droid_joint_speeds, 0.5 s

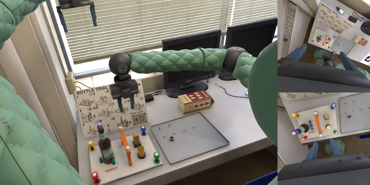R joints 88 26 -80 106 90 -99 88, 711 29 1081, 1 1 -100, -14 -99 -1, 40. L joints 120 22 -96 65 -68 106 -135, 897 106 1414, 0 0 -100, 0 -100 0, 110. Torso joints 675. Base. Camera 67 251 1585, 77 -34 -54, -46 -88 -10

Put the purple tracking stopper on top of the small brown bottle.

[-0.01, 0.06, 0.01, 0.06, 0.01, -0.01, 0.00, 0.64, 0.00, 0.00, 0.00, 0.00, 0.00, 0.00, 0.00, 0.00, 0.000, 0.000, 0.000, 0.000]
